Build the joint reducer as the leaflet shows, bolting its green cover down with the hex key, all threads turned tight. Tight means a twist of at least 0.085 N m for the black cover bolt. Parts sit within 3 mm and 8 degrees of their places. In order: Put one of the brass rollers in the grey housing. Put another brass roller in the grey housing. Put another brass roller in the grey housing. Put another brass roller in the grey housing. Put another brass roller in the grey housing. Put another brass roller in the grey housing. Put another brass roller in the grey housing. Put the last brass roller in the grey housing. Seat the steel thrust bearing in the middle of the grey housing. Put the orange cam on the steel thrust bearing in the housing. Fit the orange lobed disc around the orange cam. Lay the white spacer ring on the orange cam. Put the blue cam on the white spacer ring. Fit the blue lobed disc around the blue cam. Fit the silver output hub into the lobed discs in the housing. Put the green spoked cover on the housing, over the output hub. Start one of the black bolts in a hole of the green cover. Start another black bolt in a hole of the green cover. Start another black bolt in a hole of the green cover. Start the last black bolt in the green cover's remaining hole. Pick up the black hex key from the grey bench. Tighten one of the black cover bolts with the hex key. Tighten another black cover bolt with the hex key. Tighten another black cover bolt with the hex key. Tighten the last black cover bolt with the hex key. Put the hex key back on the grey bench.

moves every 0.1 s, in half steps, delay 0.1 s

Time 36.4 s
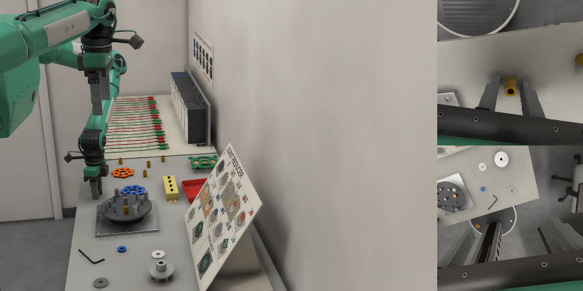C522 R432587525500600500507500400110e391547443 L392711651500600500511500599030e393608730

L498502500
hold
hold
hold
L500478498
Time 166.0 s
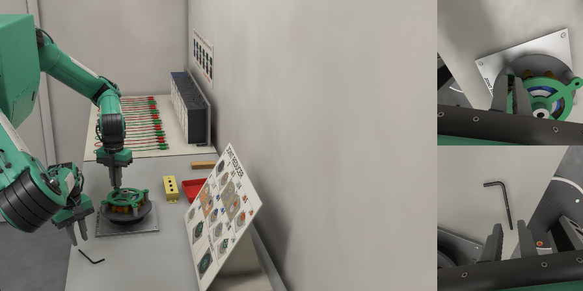C522 R401698556510599510426514434022e408616463 L415688626501600500595499469008e389634715

hold
L498502500500546500500
L498500500500592500500
L498500500500612500500e537458506
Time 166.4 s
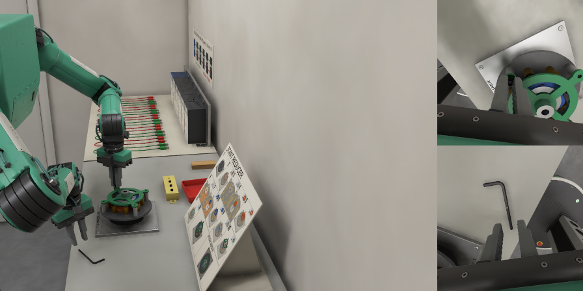C522 R401698556510599510426514434022e408616463 L415688626501600500586500448008e390633716

L498500500500614500500
L498500500500614500500
L498500500500612500500
L498500500500612500500e534458500
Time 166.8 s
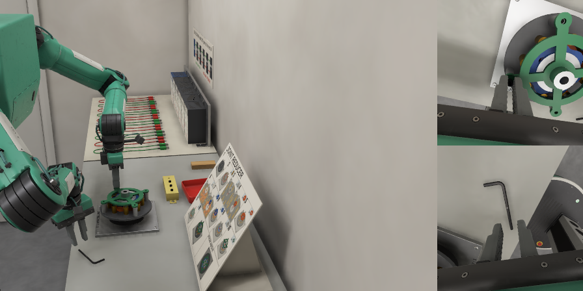C522 R401698556510599510426514434022e408616463 L415688626500600500519500402008e397624717

L498500500500614500500
L496500500500614500500
L496500500498614500500e530460497
L496500500498614500500
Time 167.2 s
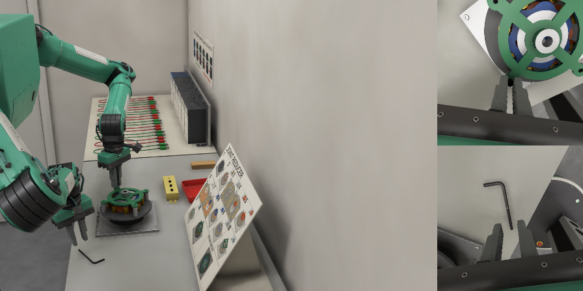C522 R401699556510599510426514434022e408616463 L415688626500600500432500427008e405614716

L496500500500614500500
L496500500500612500500e531458489
L496500500500612500500
L496500500500614500500
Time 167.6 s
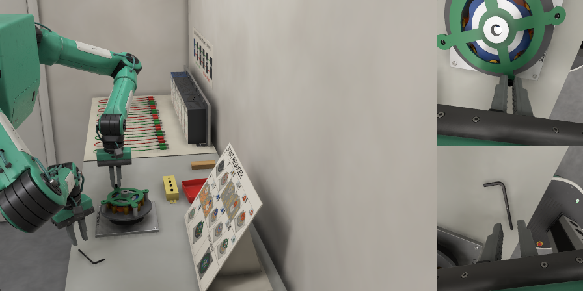C522 R402698556510599510426514434022e408616463 L415688626501600500400501501008e412605714

L496500500500614500500e530456485
L496500500500614500500
L496500502500614500500
L496500502500612500500
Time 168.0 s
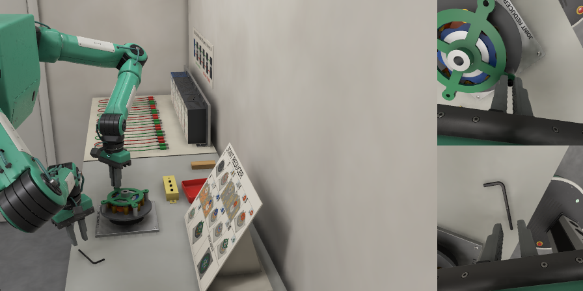C522 R402699556510599510426514434022e408616463 L415688626501600500427501568008e416598712

L496500502500612500500e529452475
L496500502502612500500
L496500502502612500500e521468475
L498500502500612500500e511482487
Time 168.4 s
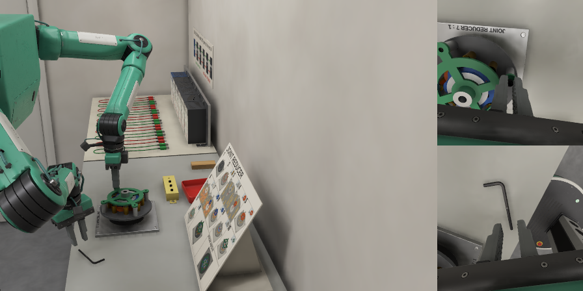C522 R402698556510599510426514434022e408616463 L415688626501600500501500600008e422588707

L498500502500614500500e503496494
L498500502500614500500e498506500
L498500502500604500500e500502498
L498496502500566500500
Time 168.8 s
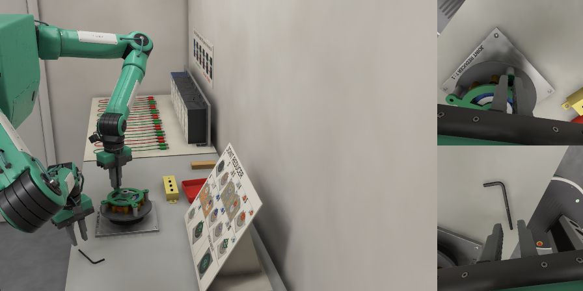C522 R401698556510599510426514434022e408616463 L415688626500600500575500566008e423586706

L498494502502524500500
L498492502
hold
hold
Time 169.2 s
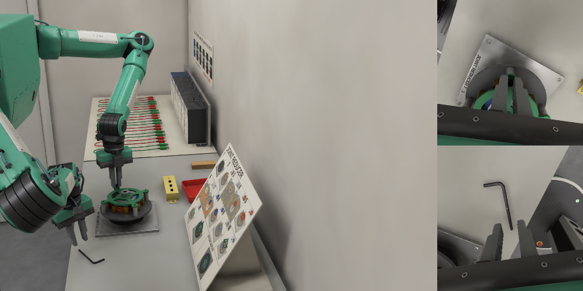C522 R402699556510599510426514434022e408616463 L415688626500600500586500550008e424585705

L498492502500500500511
hold
hold
hold
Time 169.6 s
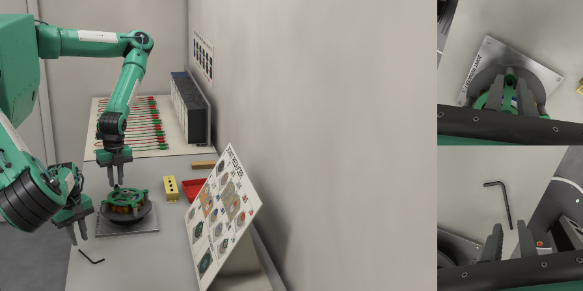C522 R401698556510599510426514434022e408616463 L415687627500600500587500550019e424585705

L502490502500498498500
L507474507500494498500
L519470522500480500500
L537476540500458500500
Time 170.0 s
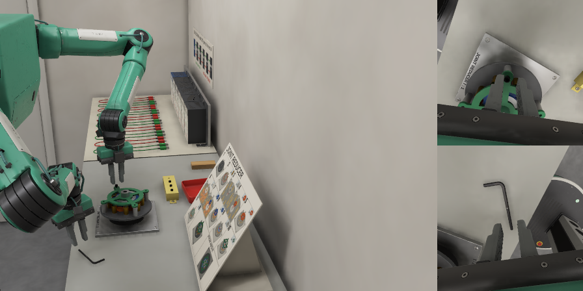C522 R402698556510599510426514434022e408616463 L417683629500600500583499556019e422582708

L550486551500436500504
L555494556500420500500
L552500555500412500500
L550502553500410500500
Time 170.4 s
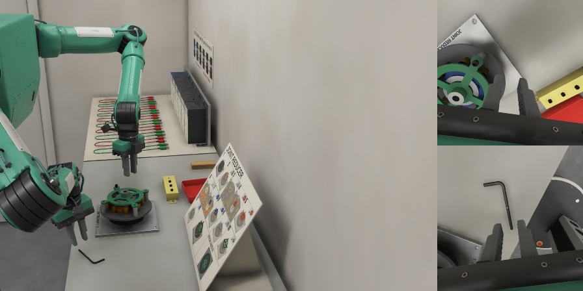C522 R401698556510599510426514434022e408616463 L427682639500600500549500587023e416581717

L546504549500410500500e469510532
L546506547502408500500e475512525
L545510545502408500500e478514521
L546512547500408500500e480516516
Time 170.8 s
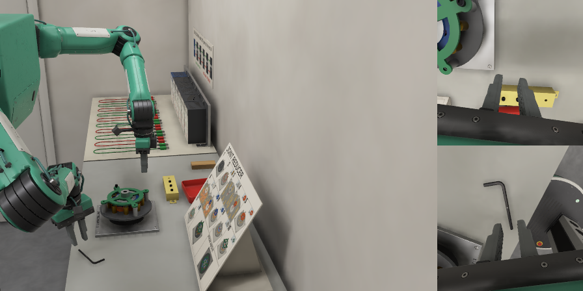C522 R401698556510599510426514434022e408616463 L439683650500600500475500597023e408584725

L548514549500408498500e481516514
L548520549502410498500e485514512
L548526549500414500500
L547532547500422500500
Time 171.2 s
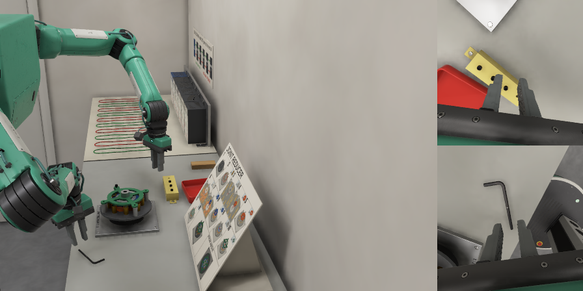C522 R401698556510599510426514434022e408616463 L448687660500600500425500567023e405587728

L539538540502440498500
L527538529502462498500
L516526516500482498500
L505510506500494500500
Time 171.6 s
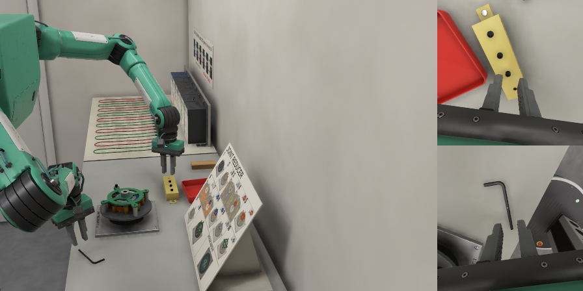C522 R402698556510599509426514434022e408616463 L456695667500600500406500533023e403592728

hold
hold
L498498500
L498502500
L500516500
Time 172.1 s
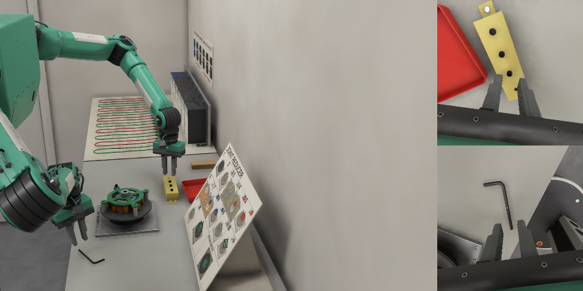C522 R401698556510599510426514434022e408616463 L456696668500600500405500532023e404593727

L500530500
L498534498
L498530498
L498518498
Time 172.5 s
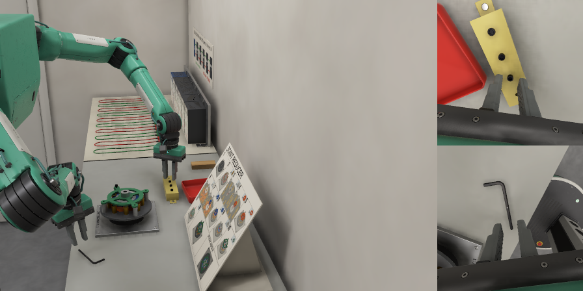C522 R402698556510599510426514434022e408616463 L456702668499600500405499532023e405596725

hold
L496502500500500498477
hold
hold
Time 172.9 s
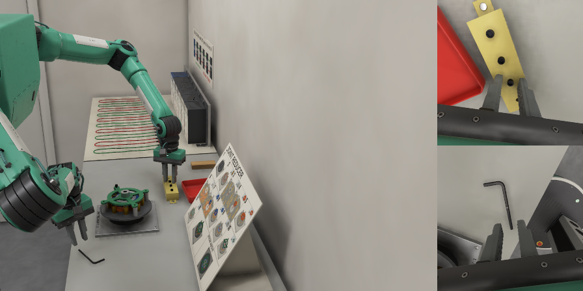C522 R401698556510599510426514434022e408616463 L456703668500600500405500532023e405597725

hold
hold
hold
L498478500500498502500
L498454496500492502500e501474508
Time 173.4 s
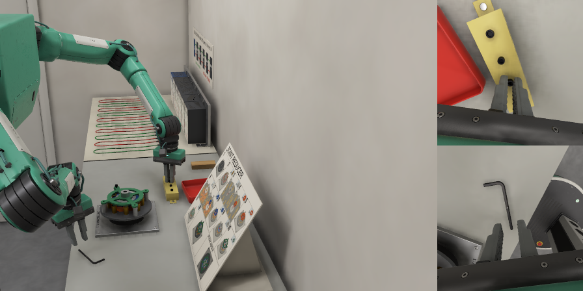C522 R401698556510599510426514434022e408616463 L456703668500600500405500532008e404597725

L494442487500470500500e501472508
L489446473500442500500
L486454463500420500500
L483464458500408500500
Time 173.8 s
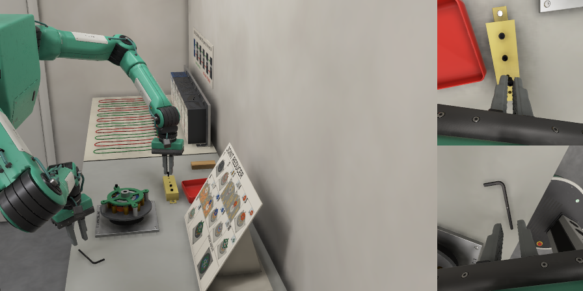C522 R401698556510599510426514434022e408616463 L454691663500600500400500495008e404592727

L483472456500402500500
L485478455502402500500e513508487
L483484456502400500500e514514482
L485484455500398500500e510516485
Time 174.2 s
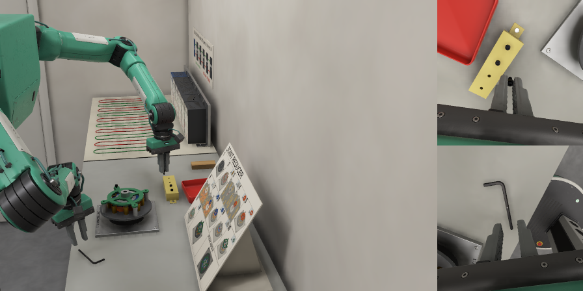C522 R401698556510599509426514434022e408616463 L452687655500600500423500436008e405594726

L483488458500398500500e508520485
L483488460500400500500e510522483
L483490458500400500500e510524481
L483490458502398500500e510528479
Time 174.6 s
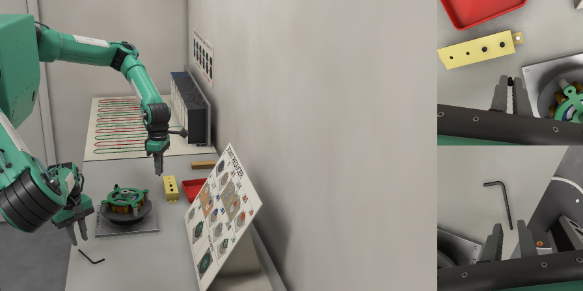C522 R401698556510599510426514434022e408616463 L448684645500600500496500400008e407599722

L483490456502398500500e509530477
L483492454500400500500e511530475
L483492452500400500500e511530473
L480494450500400500500e511534469
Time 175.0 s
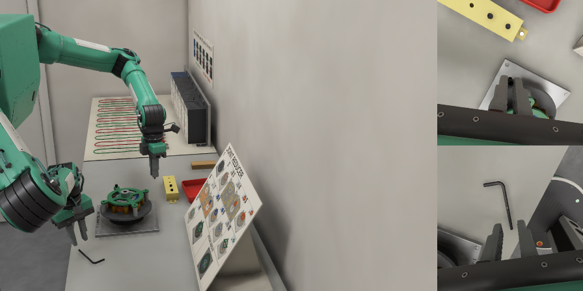C522 R401698556510599510426514434022e408616463 L446683636500600500557500418008e408603719

L480496448500408500500e510536467
L480498446500420500500e512536464
L483500454500442500500e512530464
L486502463500466500500
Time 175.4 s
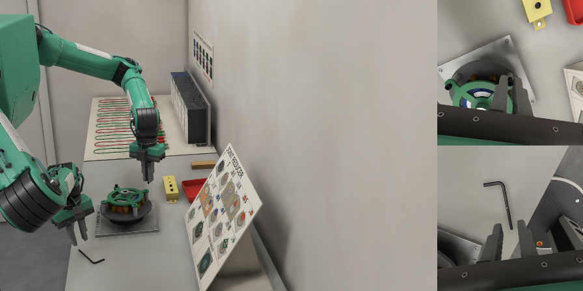C522 R401699556510599510426514434022e408616463 L442683625500600500595500467008e411611712

L490502479500484500500
hold
hold
hold
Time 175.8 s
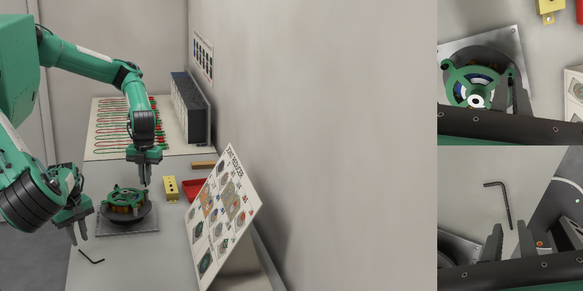C522 R402698556510599510426514434022e408616463 L441683621500600500598500478008e412614708

hold
L498504500500500498500
L500508500
L498510500
L498508500
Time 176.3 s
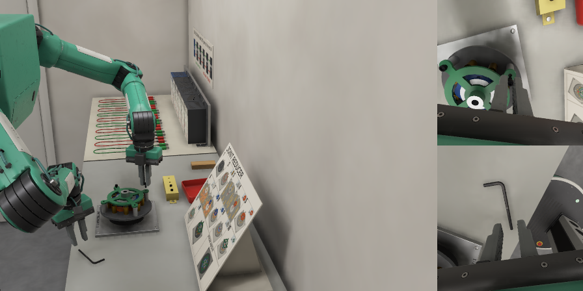C522 R401698556510599510426514434022e408616463 L441684621501600500597499478008e412614708

L498508500
L498506500
L498508500
L498508500
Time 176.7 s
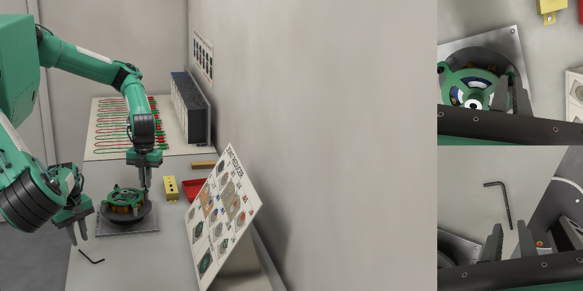C522 R401698556510599510426514434022e408616463 L441686621501600500597499478008e411615708

hold
hold
hold
L498500502
hold
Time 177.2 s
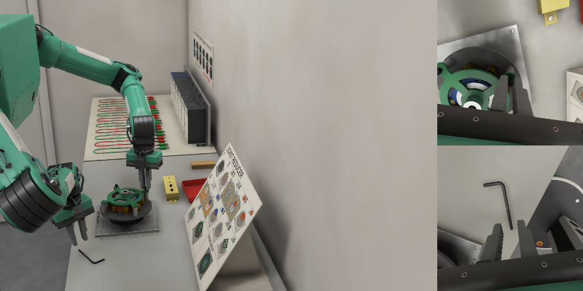C522 R401698556510599510426514434022e408616463 L441687621501600500597499478008e411616708

L498502502
L498502500
L498504500
hold
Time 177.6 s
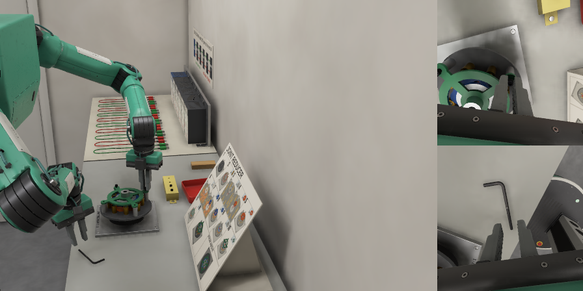C522 R401698556510599510426514434022e408616463 L441688621501600500597499478008e411616708

hold
L498502500500546500500
L498500500500594500500e520470496
L498500500500614500500
L498500500500614500500
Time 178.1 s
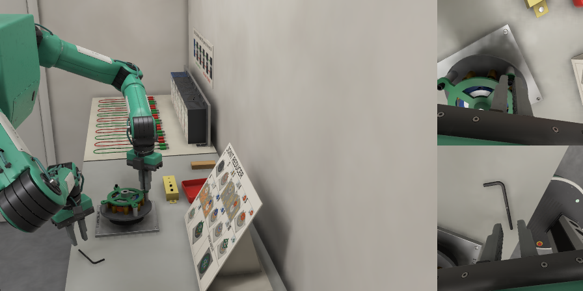C522 R401698556510599510426514434022e408616463 L441688621500600500585500447008e413613707

L498500500500614498500e519468494
L498500500500614498500
L498500500500614500500
L498500500500614500500e519466492
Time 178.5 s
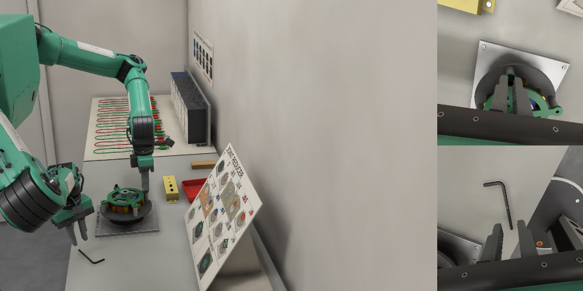C522 R401698556510599510426514434022e408616463 L441688621501600500517500401008e417606707

L498500500500614500500
L498500500500616500500
L498500500498614500500e515470490
L498500500498614500500
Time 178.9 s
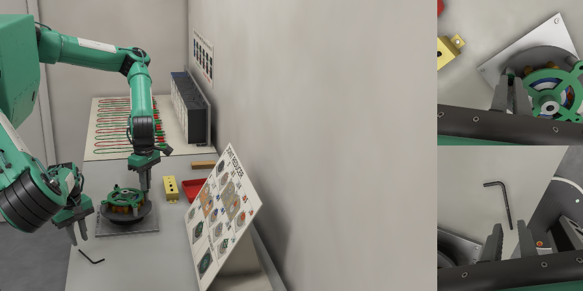C522 R401698556510599510426514434022e408616463 L441688621500600500429501429008e421597705

L498500500500614500500
L498500500500614500500e517468486
L498500500500616500500
L498500500500616500500
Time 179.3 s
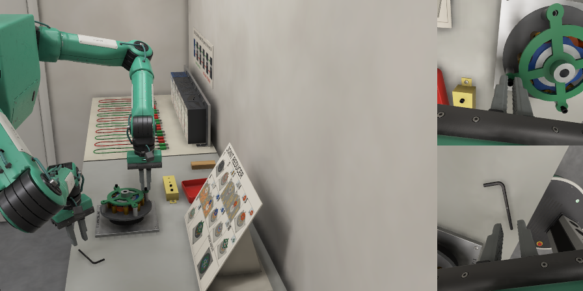C522 R401698556510599510426514434022e408616463 L441688621500600500400500495008e424592703

L498500500500614500500e513472487
L498500500500614500500
L498500500500614500500
L498500500500614500500e512472485
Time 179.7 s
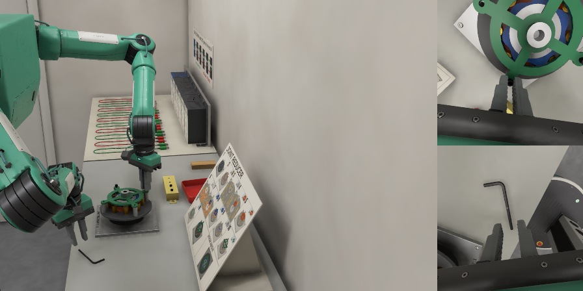C522 R402698556510599510426514434022e408616463 L441688621500600500430500572008e427586700

L498500500500616500500
L498500500500614500500
L498500500500614500500
L498500500500616500500e502500496
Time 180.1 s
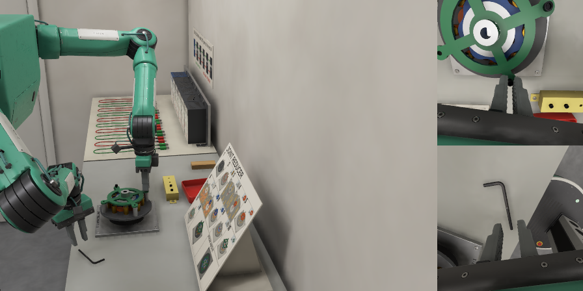C522 R401698556510599510426514434022e408616463 L441688621500600500517500599008e429579696

L498500500500616500500
L498500500500606500500
L498498500500568500500
L498494502
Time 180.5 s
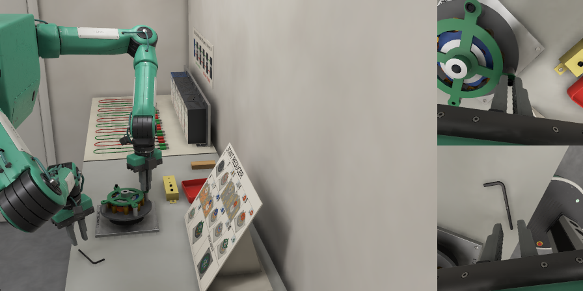C522 R401698556510599510426514434022e408616463 L441688621500600500578500562008e430578695

hold
hold
hold
L498492500500500500511
hold
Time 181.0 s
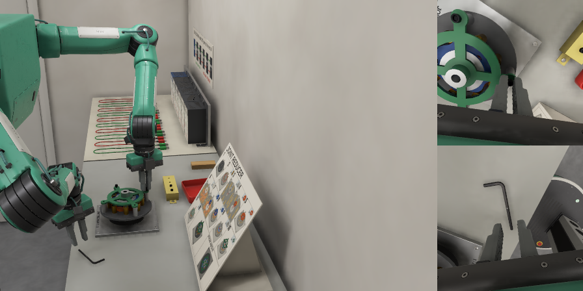C522 R402698556510599510426514434022e408616463 L441688621500600500584500553008e430578694

L498494502
hold
L498492504500498500500
L501476506500496500500
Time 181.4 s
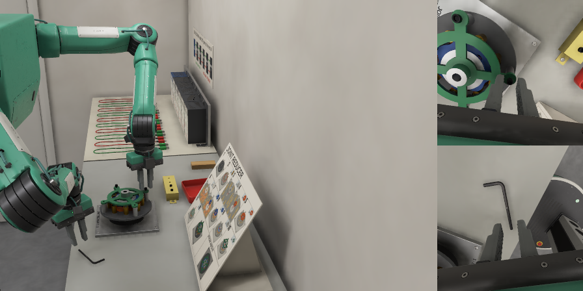C522 R401698556510599510426514434022e408616463 L441687621500600500585500553019e430577695

L506468519500480500500
L514474535500458500500
L519486548500438500504
L522494554500424500500
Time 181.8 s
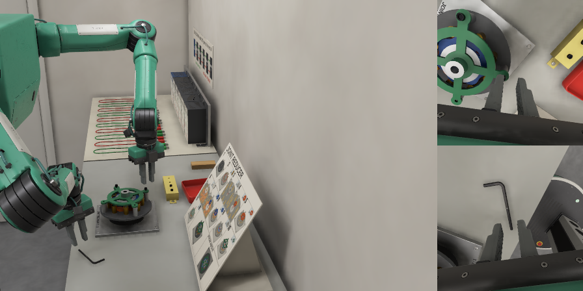C522 R401698556510599510426514434022e408616463 L443682626500600500571500570019e426574702

L522500554500414500500e476504541
L522502550500412500500
L521504548502410500500
L519508546502410500500
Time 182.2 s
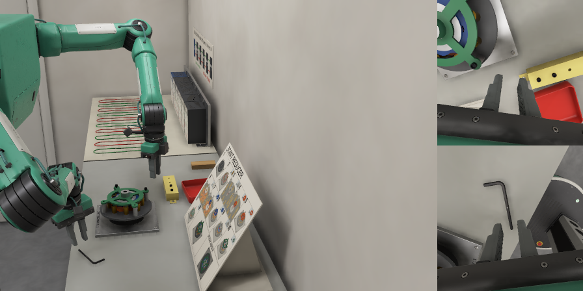C522 R401698556510599510426514434022e408616463 L448682636500600500524500597023e422575709

L517510544500410498500
L517512546500410498500e481516524
L519516544500410500500e484512520
L521520544500410500500
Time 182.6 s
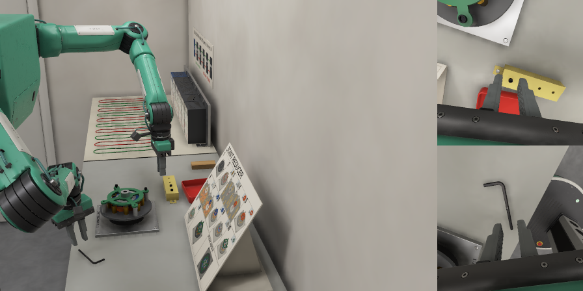C522 R401698556510599510426514434022e408617463 L452685647500600500451500587023e416579716

L519526544500416500500
L517534542500422500500
L512536535502440500500
L509534523502462500500
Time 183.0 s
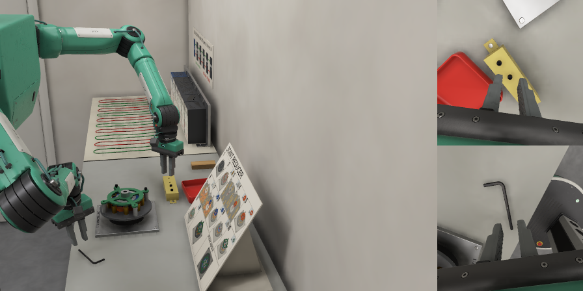C522 R402698556510599510426514434022e408617463 L457691656500600500410500544023e413585720

L505524511500480498500
L500510504
hold
hold
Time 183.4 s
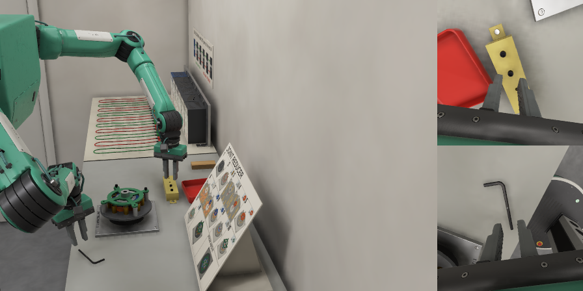C522 R402698556510599510426514434022e408617463 L458696659500600500405500532023e413587720

hold
L498516500
L498532500
L496538500
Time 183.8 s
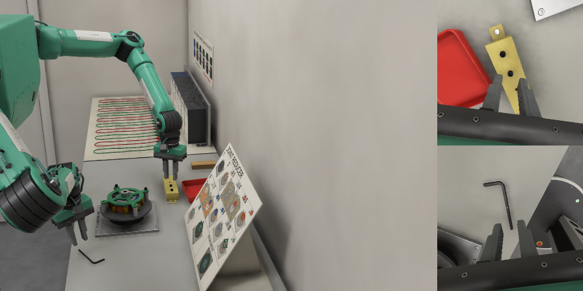C522 R401698556510599510426514434022e408617463 L458698659500600500405500532023e413589719

L498530500e508516485
L498518500
hold
hold
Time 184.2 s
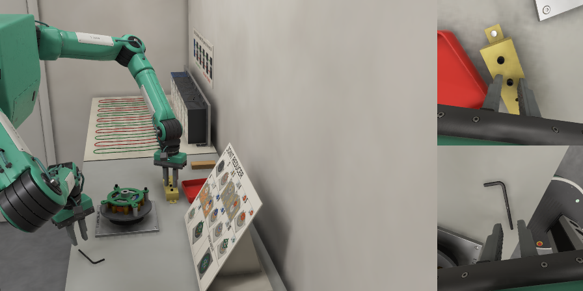C522 R402698556510599510426514434022e408616463 L458703659500600500405500532023e414591717

hold
L498502500500500500477
hold
hold
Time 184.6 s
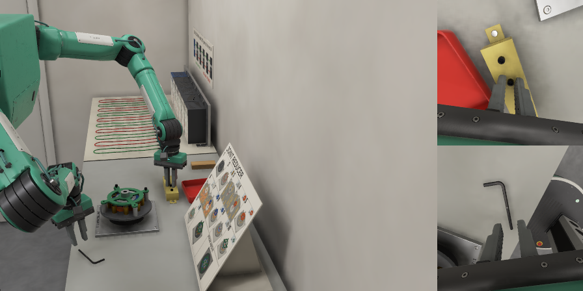C522 R401698556510599510426514434022e408616463 L458703659500600500405500532009e414591717

hold
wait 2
L498476498
L495452494500496500500
L484434482500478500500
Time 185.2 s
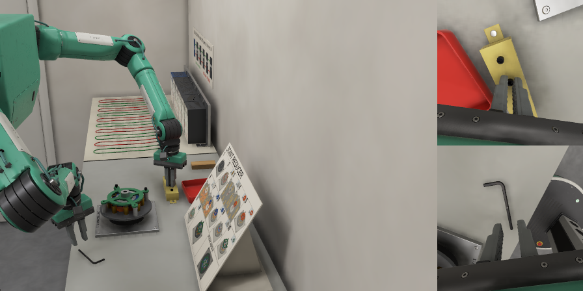C522 R402699556510599510426514434022e408616463 L458702659500600500405500532008e414590718

L468432465500456502500
L456442451500436500500
L451456443502424500500e511492489
L449466439500416500500e512502485
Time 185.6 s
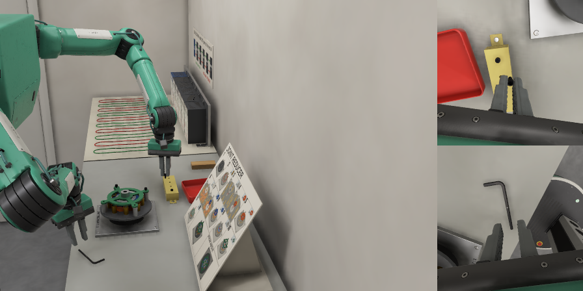C522 R401698556510599510426514434022e408616463 L452689652500600500400500503008e412585720

L451472441500414500500e510512485
L452480445500412500500e510516485
L452482445500410500500
L452484445500410500500
